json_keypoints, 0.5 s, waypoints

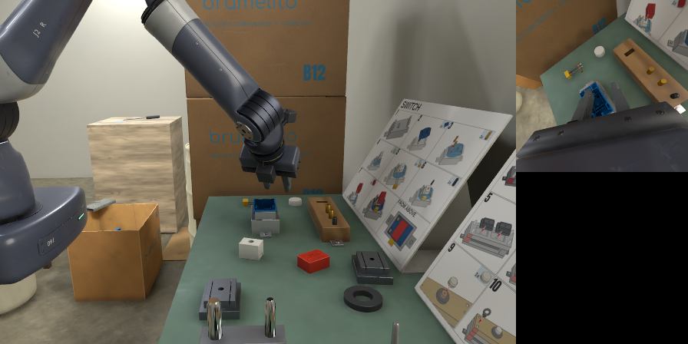R 569 166 99, 21 65 -73, 93 -36 -6, 35. Base. Camera 495 -627 329, 4 97 -25, 100 -4 -1
{"arm": {"points": [544.3, 87.4, 186.2, 543.6, 175.6, 100.3, 594.8, 155.9, 97.3]}, "base": [0.0, 0.0, 0.000]}

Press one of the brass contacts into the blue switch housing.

{"arm": {"points": [554.8, 122.7, 197.5, 603.2, 182.6, 102.7, 629.1, 144.8, 103.1]}, "base": [0.0, 0.1, 0.000]}
